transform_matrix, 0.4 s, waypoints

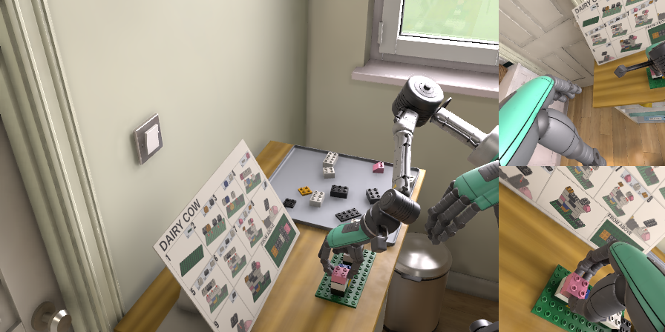R 510 -102 65, 2 3 -100, 91 -41 1, 26, tips 14 24 124, 23 66 125, 6 65 125, -10 43 56, -22 42 51. L 348 95 347, 0 0 -100, -100 0 0, 96, tips 15 12 123, 21 -106 124, 4 -106 125, -13 -107 122, -28 -104 102. Base. Camera 691 751 909, 1 -84 -54, -100 2 -5
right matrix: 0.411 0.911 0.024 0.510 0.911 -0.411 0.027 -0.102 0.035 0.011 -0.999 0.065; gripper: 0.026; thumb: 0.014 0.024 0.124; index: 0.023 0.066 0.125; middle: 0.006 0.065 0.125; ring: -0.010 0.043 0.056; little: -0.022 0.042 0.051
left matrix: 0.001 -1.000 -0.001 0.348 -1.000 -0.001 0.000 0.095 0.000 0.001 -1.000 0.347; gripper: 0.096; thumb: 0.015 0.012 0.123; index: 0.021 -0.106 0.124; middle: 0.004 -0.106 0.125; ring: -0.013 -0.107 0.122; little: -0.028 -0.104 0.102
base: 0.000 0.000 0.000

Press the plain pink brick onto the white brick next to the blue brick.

right matrix: 0.410 0.912 0.020 0.510 0.911 -0.411 0.026 -0.102 0.032 0.008 -0.999 0.050; gripper: 0.011; thumb: 0.018 0.051 0.116; index: 0.022 0.055 0.122; middle: 0.006 0.052 0.120; ring: -0.010 0.043 0.055
left matrix: 0.001 -1.000 -0.001 0.349 -1.000 -0.001 0.000 0.095 0.000 0.001 -1.000 0.346
